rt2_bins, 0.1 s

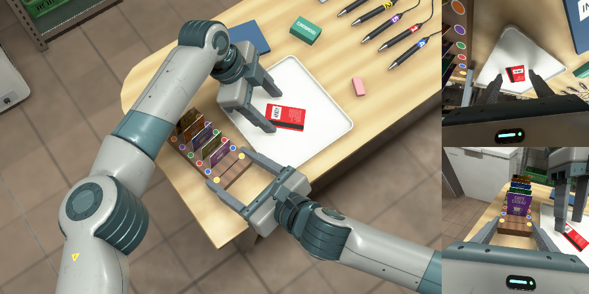R 661 166 25, 49 69 -53, 82 -58 0, 88. L 804 98 32, -1 -55 -84, 100 -3 0, 74. Camera 369 138 936, 35 5 -94, 17 -99 0

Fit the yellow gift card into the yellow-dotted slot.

0 128 128 128 128 128 128 92 126 133 142 136 126 120 108
